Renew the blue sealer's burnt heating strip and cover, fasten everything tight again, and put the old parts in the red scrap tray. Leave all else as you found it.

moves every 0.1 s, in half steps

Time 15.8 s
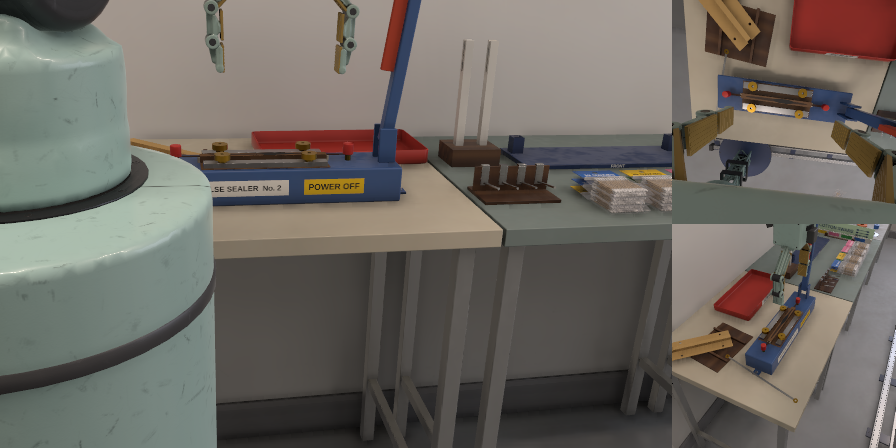C521 R477547544500600500598500520176e461367477

R518500505 B500509500
R517500503 B499509500
R517500503 B500509500
R517500503 B501508500
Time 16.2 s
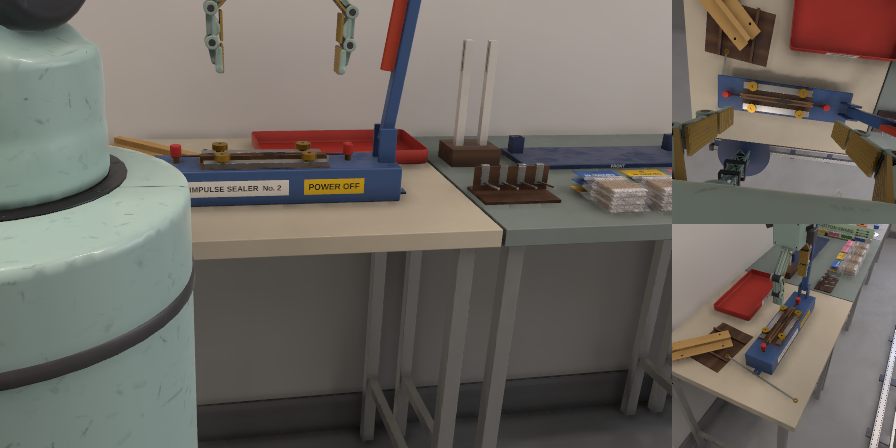C521 R477547544500600500598500520176e459367477

R517500503 B500508500
R517500503 B499508500
R515500504 B500508500
R513500505 B500507500
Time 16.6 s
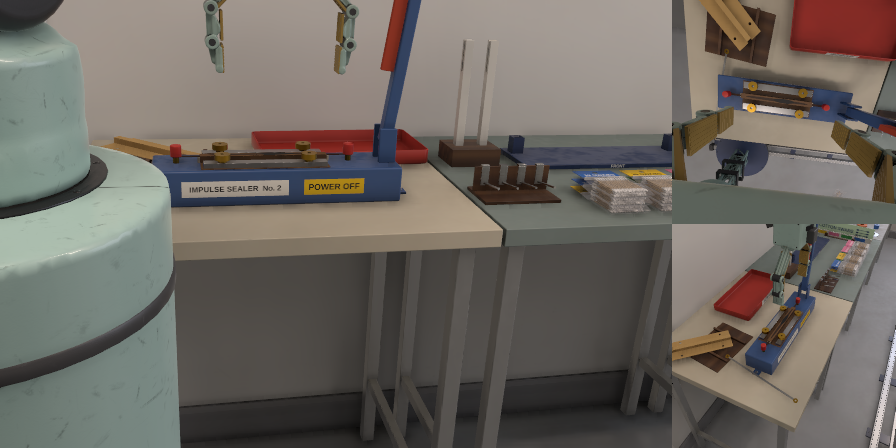C521 R477547544500600500598500520176e458368476

R513500503 B500507500
R513498500 B500507500
R513500505 B500507500
R514500502 B500506500
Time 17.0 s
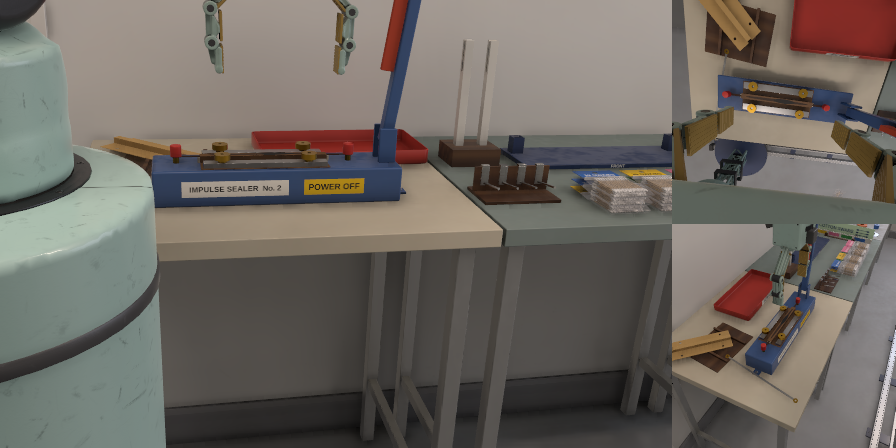C521 R477547544500600500598500520176e457368476

R513500503 B500506500
R512502501 B500506500
R509500500 B500505500
R507500501 B500505500
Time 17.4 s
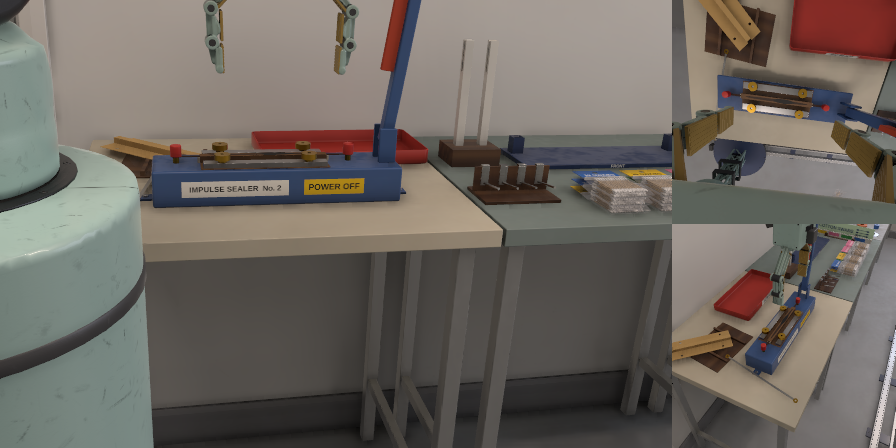C521 R477547544500600500598500520176e456369476

R510500502 B500505500
R508500503 B500505500
R510500502 B500504500
R507500501 B500503500
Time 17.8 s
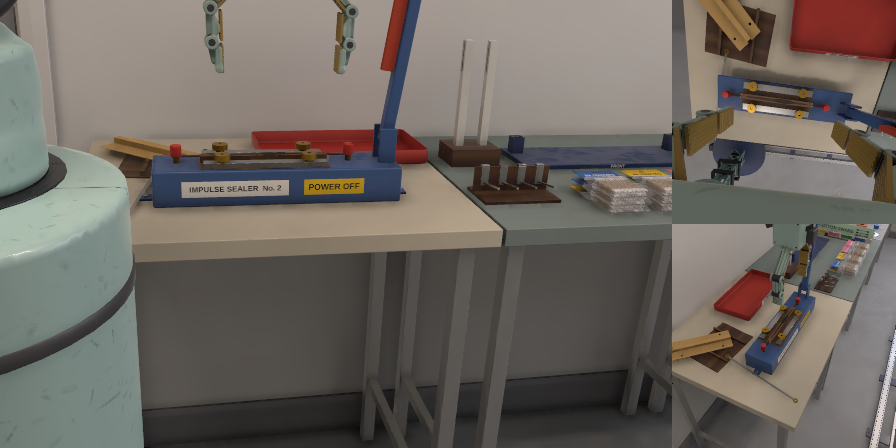C521 R477547544500600500598500520176e455369475

R507500501 B500503500
R505500502 B500503500
R505500502 B500504500
R505500502
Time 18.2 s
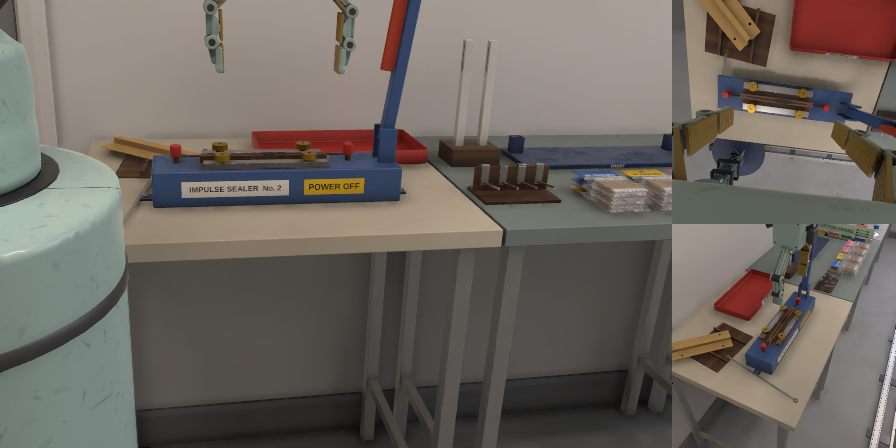C521 R477547544500600500598500520176e454369475

R505500502 B500502500
R507500501 B500502500
hold
B500502500
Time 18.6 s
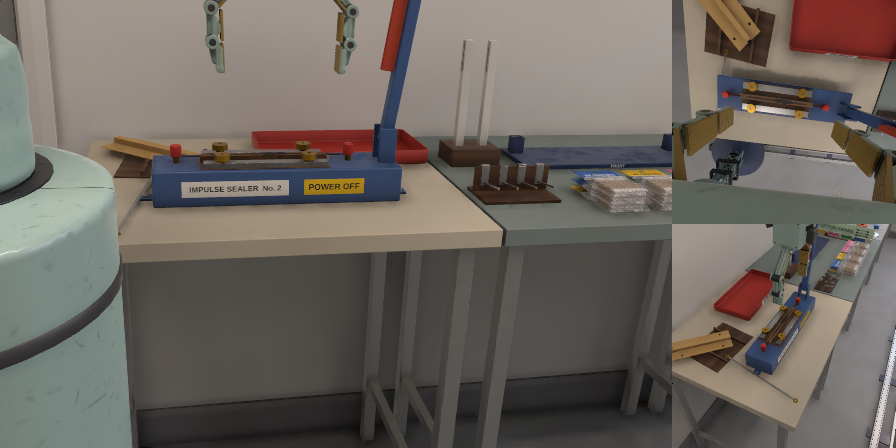C521 R477547544500600500598500520176e454370475

hold
R502500499
hold
R503500501
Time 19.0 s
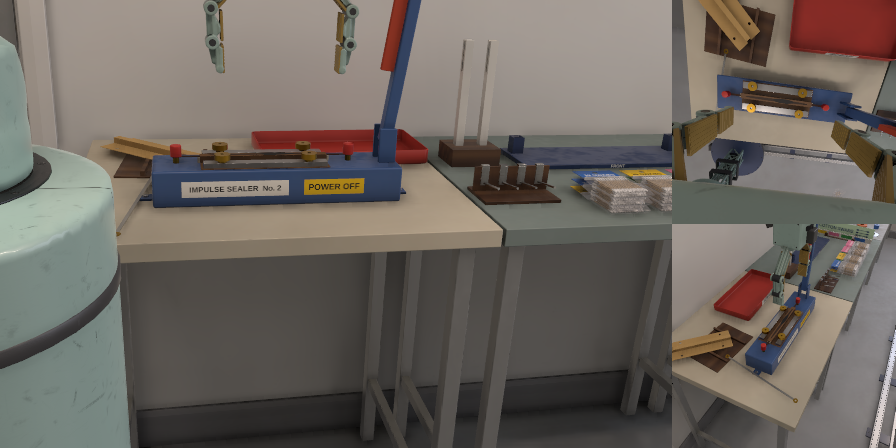C521 R477547544500600500598500520176e454370475

hold
hold
hold
R489508496500516500460
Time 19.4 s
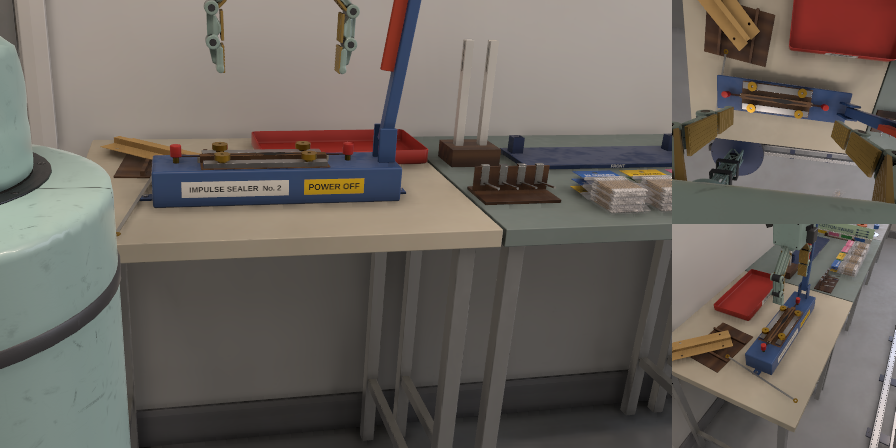C521 R477547544500600500598500519176e454370475

R476518492500536500460
R462528486500556500460
R454534483500568500460
R450538480500572500460
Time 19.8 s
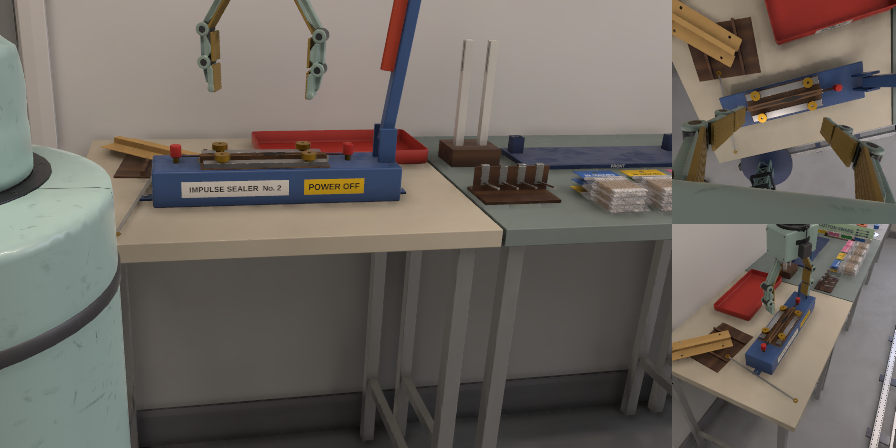C521 R470552541500600500598500482143e451371477

R451538482500574500460
R451536482501574502460
R450536480501574502460
R456532484501564502461
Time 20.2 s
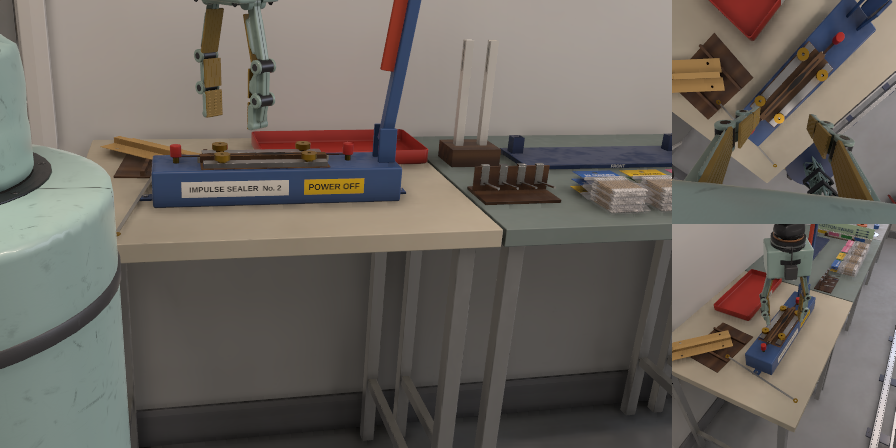C521 R459561537501600500570500428087e446373481

R468522489498546501500
R483512493498526501500
R494506496499510503500
hold
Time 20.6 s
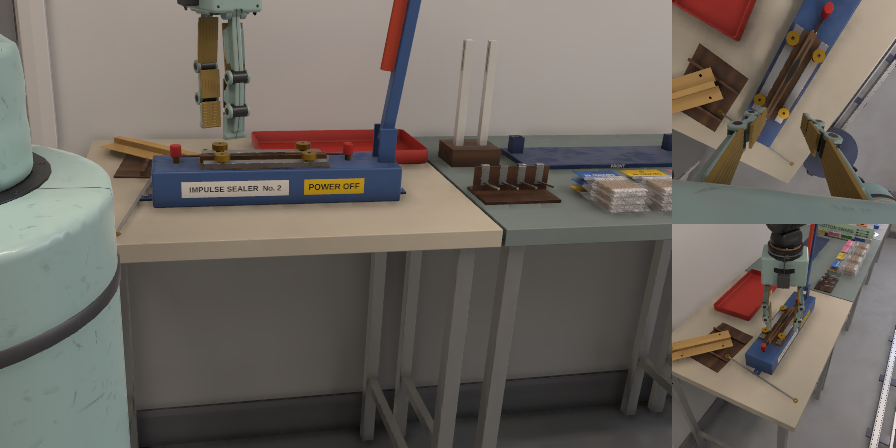C521 R455564535500600500556500417069e444374483

R500500500
R499498498500500500500
R500498500
hold
